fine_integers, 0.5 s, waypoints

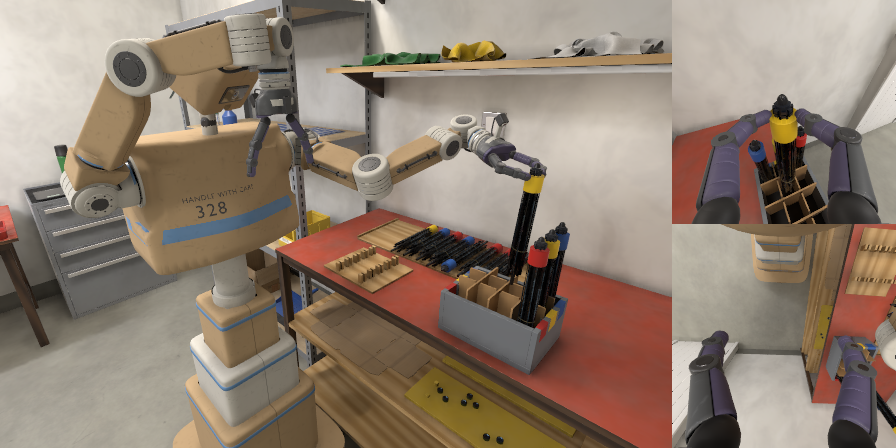R 282 34 1269, 0 0 -100, 0 100 0, 126, tips 0 -74 146, 0 74 147. L 636 428 1223, 91 -33 -26, -34 -94 0, 25, tips 0 20 145, 0 -22 146. Base. Camera 933 -395 1447, -69 61 -39, 67 74 -4
28229,3363,126867,-4,-31390,32,12610,0,-7439,14612,0,7364,14674,63582,42844,122301,22991,-4048,17625,2519,0,2027,14532,0,-2152,14637,0,0,0

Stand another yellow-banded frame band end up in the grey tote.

28255,3344,126868,-3,-31389,38,12610,0,-7436,14613,0,7360,14675,63766,42598,113906,22720,-4055,18010,1032,0,-704,13267,0,1843,12447,-3,4,1
